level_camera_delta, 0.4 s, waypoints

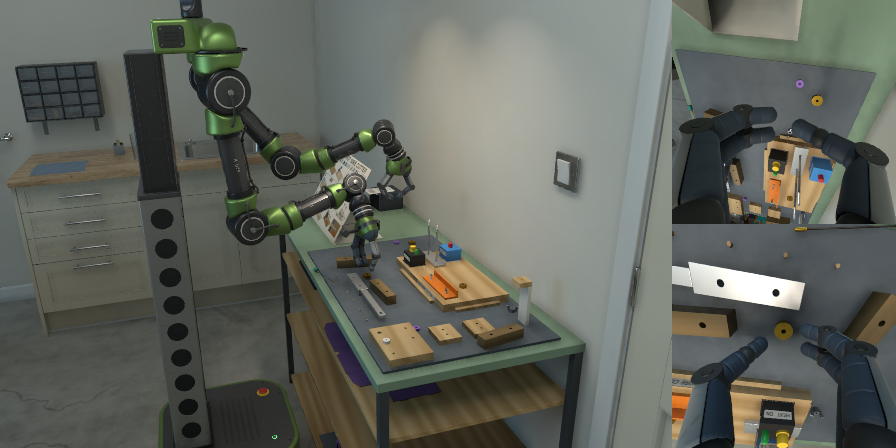R 71 717 1639, 0 100 0, -51 0 86, 35, tips 0 -27 145, 12 25 146, -12 26 146. L 181 599 1914, -15 99 -4, 95 15 27, 15, tips 0 16 130, 12 -15 131, -12 -16 130. Base. Camera 778, -1 34 94, 100 3 0

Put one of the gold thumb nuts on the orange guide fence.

R500532500500500500499t500500500i500500500m500500500 L501500500500500500501t500500500i500499500m500500500 B500500500
